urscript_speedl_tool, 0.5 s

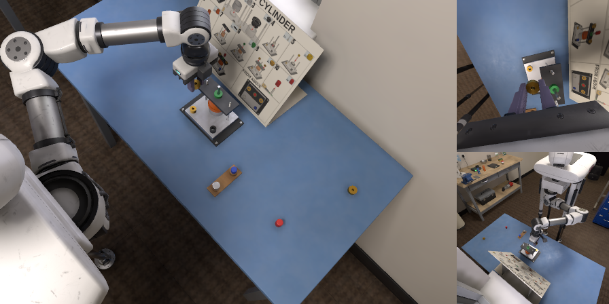R -22 855 559, 0 100 0, 72 0 69, 24. Base. Camera 1021, 7 92 39, 100 -8 0

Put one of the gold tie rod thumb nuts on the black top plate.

speedl(in_tool([-0.159, 0.085, -0.025, 0.00, 0.00, 0.00]), a=5)
rq_move(211)
set_base([0.000, 0.000, 0.000])
